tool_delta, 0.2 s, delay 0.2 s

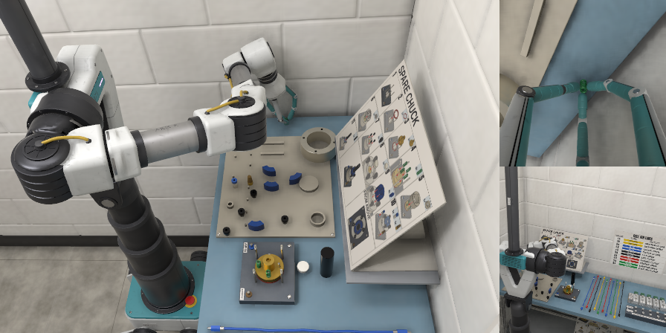R 21 1058 1088, 24 97 11, 3 -12 99, 11, tips 0 -12 200, 12 7 200, -9 5 199. Base. Camera 1073, -7 76 64, 100 9 0

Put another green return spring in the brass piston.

R498499489500500500489t500505498i495496497m505497498
